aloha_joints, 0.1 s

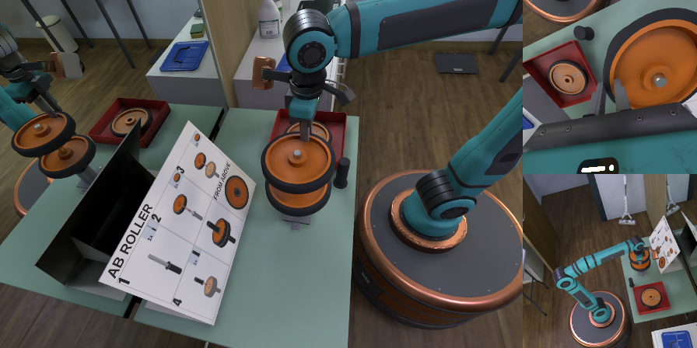R joints -23 -13 109 0 84 23, 486 178 255, 0 0 -100, 0 100 0, 17. Camera 368 645 734, 30 -53 -79, -93 -35 -12
[-0.397, -0.230, 1.900, -0.002, 1.469, 0.398, 0.15]

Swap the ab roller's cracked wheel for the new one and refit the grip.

[-0.393, -0.228, 1.973, 0.004, 1.391, 0.393, 0.00]
